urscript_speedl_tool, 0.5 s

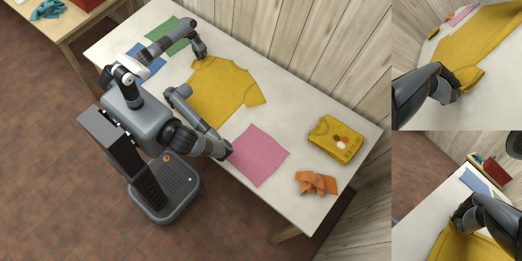R -204 1413 877, -2 100 1, -75 -2 66, 0, tips 15 50 119, 24 53 124, 6 58 125, -13 50 121. L -44 1411 1197, 0 100 0, -75 -1 66, 0, tips 17 -45 121, 24 -56 125, 6 -56 124, -13 -51 121. Base. Camera 2230, -4 90 44, 100 4 0

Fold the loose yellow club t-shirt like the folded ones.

speedl(in_tool([0.000, -0.008, -0.020, -0.07, 0.00, 0.01]), a=5) # right
rq_move(255) # right
set_thumb([0.000, 0.000, 0.000]) # right
set_index([0.000, 0.000, 0.000]) # right
set_middle([0.000, 0.000, 0.000]) # right
set_ring([0.000, 0.000, 0.000]) # right
speedl(in_tool([-0.002, -0.026, -0.058, -0.08, 0.00, -0.01]), a=5) # left
rq_move(255) # left
set_thumb([0.000, 0.000, 0.000]) # left
set_index([0.000, 0.003, -0.001]) # left
set_middle([0.000, 0.003, -0.001]) # left
set_ring([0.000, 0.000, 0.000]) # left
set_base([0.000, 0.000, 0.000])
